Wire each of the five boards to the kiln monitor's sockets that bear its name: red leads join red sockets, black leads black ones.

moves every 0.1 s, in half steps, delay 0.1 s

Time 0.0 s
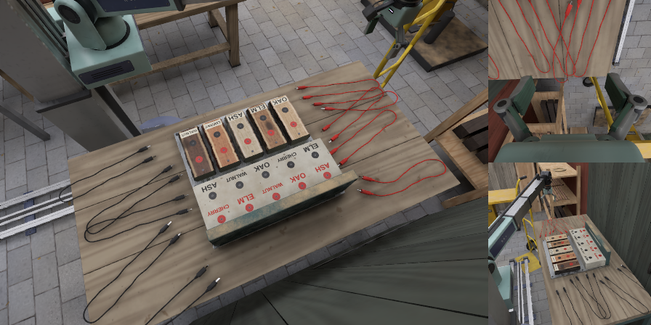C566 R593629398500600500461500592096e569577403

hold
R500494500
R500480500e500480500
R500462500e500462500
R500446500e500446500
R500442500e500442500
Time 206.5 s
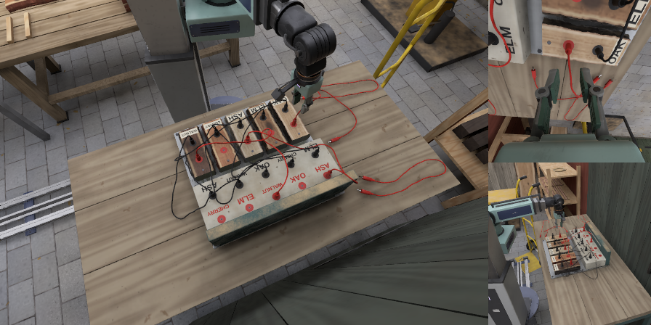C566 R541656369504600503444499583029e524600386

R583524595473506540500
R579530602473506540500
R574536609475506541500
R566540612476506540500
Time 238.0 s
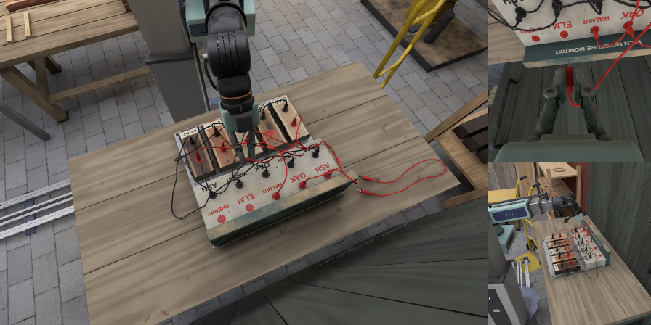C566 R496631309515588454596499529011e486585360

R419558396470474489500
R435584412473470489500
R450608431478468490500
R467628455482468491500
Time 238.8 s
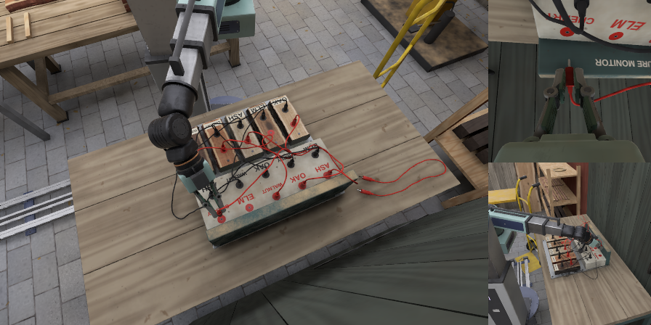C566 R479659286541571443582500558011e459616343

hold
hold
hold
hold
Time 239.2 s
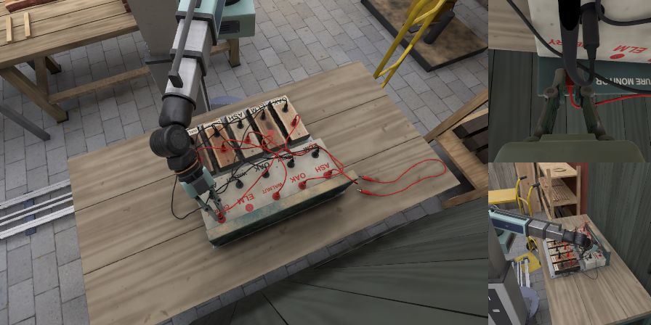C566 R479666286543571444579500561011e458622343

R500506500
R500512500
hold
hold
hold
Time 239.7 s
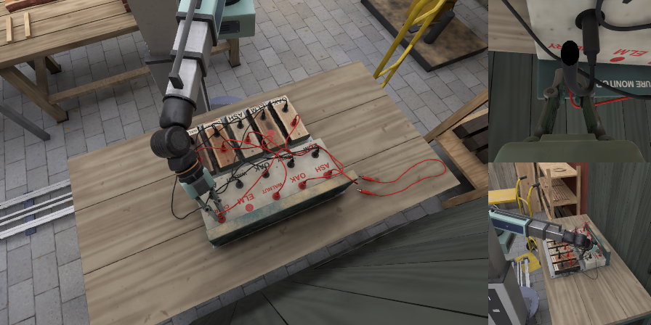C566 R479667286543571444579500561011e458623343

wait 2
R503504500
R503512500
R502522501
R500520500
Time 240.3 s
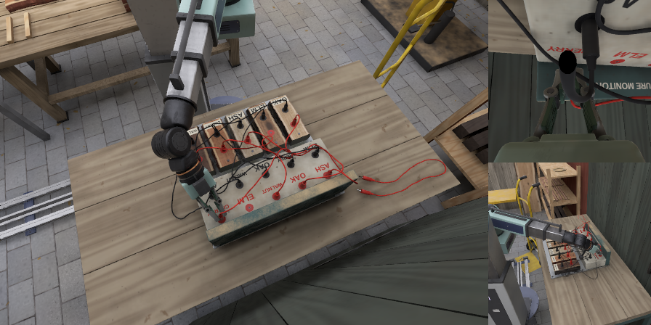C566 R479668286543571444579500561011e458624342

hold
hold
hold
hold
R500516500
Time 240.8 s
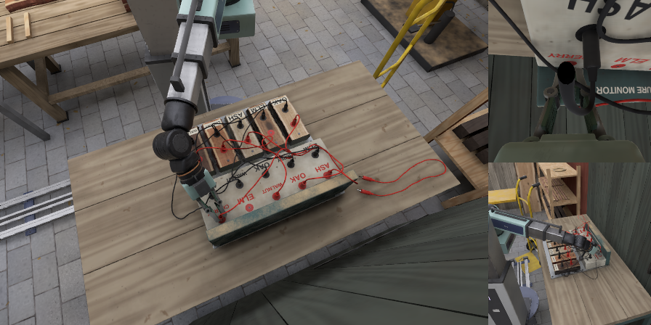C566 R479670286543570444579501561011e458626343

R500526500
R500526500
hold
R502508501
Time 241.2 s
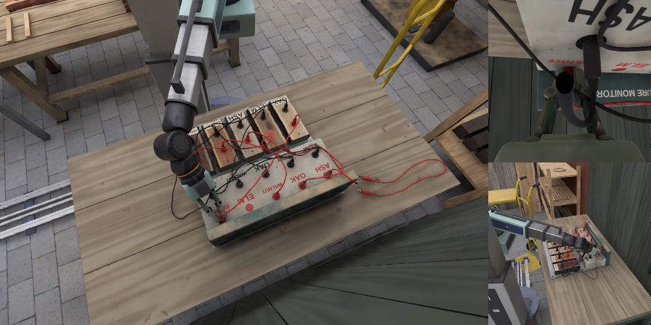C566 R479672286544570443579500561011e457628343

R503500500
R503498500
hold
hold
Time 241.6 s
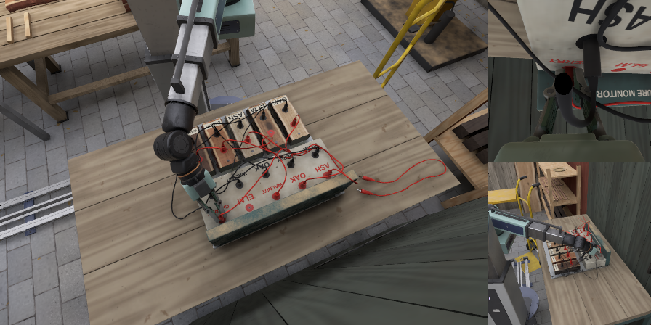C566 R479672286543570443579501561011e458628343

R500498500501500498518
hold
hold
hold
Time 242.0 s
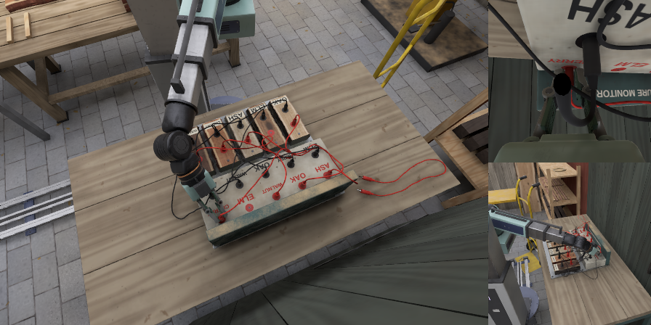C566 R479672286543571444579500561023e458627342

R500500500
hold
R500498503502498501500
R494480513506498505500
R487458528512494510500
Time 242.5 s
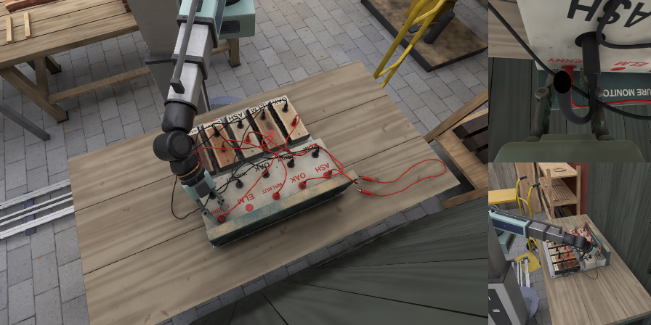C566 R479671286544571445579500562029e458627342

R493426543520490516500
R509404553528486523500
R540394553531484528500
R568398547535482530500
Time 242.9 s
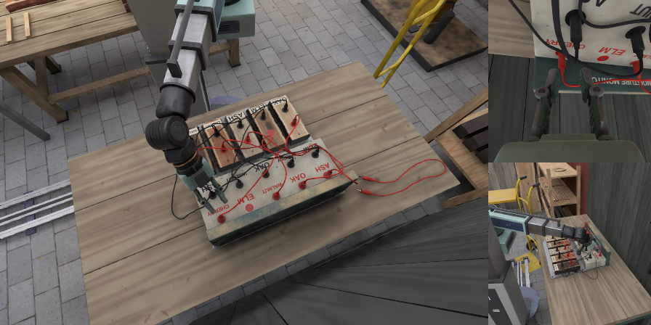C566 R479660293539580455575500566029e458615343

R595410538532482531500
R613424532530482529500
R628440529527482530500
R635452527526482528500
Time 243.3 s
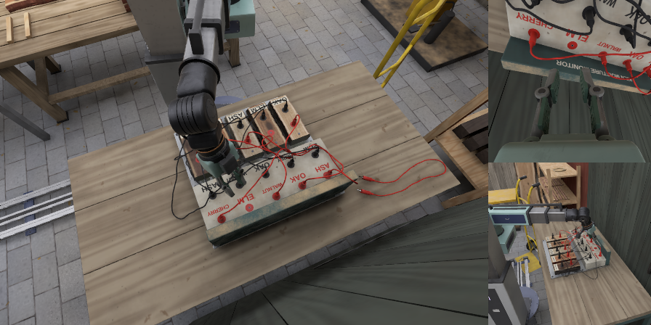C566 R491647299529591472569500572029e474596340

R639466525524482527500
R642478524523482526500
R645488524521480525500
R645496524520480523500
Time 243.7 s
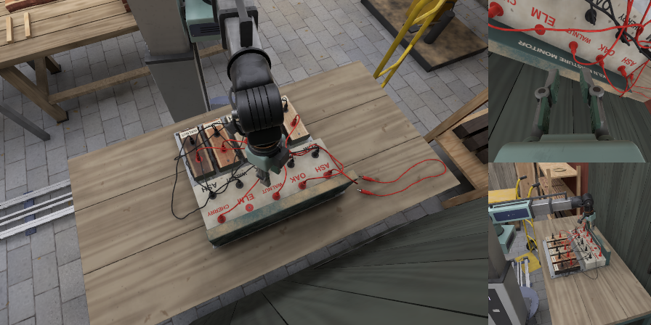C566 R513640303516598487562500579029e499588335

R644504526518480525500
R642512527518480525500
R642520527516480525500
R642526527516480525500
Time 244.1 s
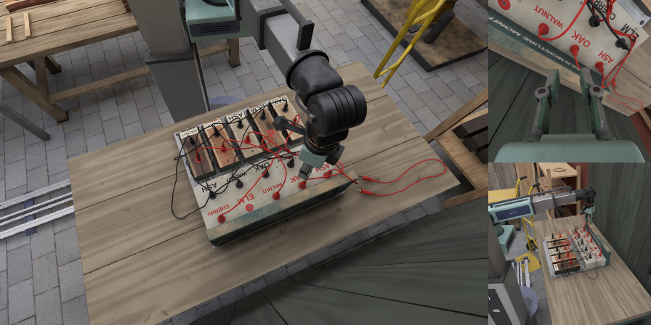C566 R539641308501600499551500586029e526586332

R641532526514480524500
R638538526513480526500
R636544525513478526500
R635550527511478527500
